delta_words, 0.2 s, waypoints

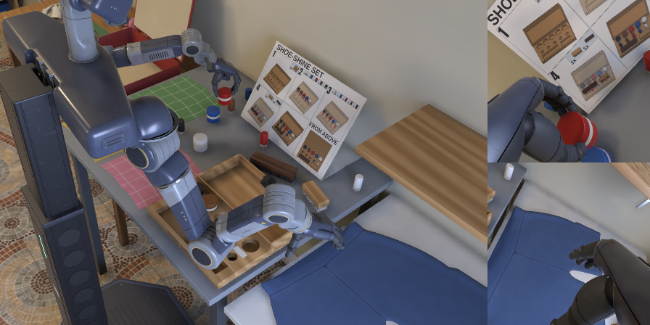R 202 1067 879, 0 100 0, 91 0 42, 96, tips 15 -12 123, 21 106 124, 4 106 125, -13 107 122, -28 104 102. L -18 1156 1628, 1 100 0, -92 1 -40, 41, tips 15 -16 124, 24 -70 126, 7 -73 125, -10 -42 56, -22 -41 51. Base. Camera 1290, 3 67 74, 100 -4 0

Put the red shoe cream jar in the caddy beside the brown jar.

R right 0 L near 45 tipnear 1 cw 4 close 15t501485498i499508498m500507498r500500500l500500500 B500500500
